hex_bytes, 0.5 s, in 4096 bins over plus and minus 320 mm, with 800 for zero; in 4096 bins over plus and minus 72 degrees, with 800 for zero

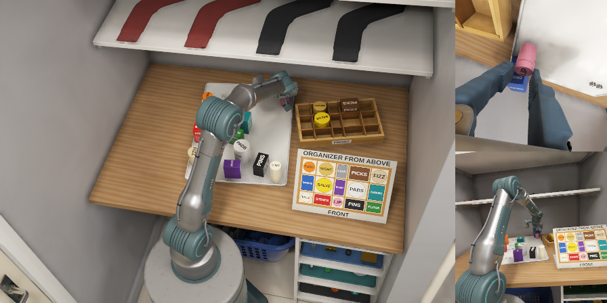R 75 1454 1386, 2 80 60, -100 0 3, 32. Base. Camera 1526, -7 79 61, 100 9 0

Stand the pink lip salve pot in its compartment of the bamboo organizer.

8616C861082E7FD861AFD800800800
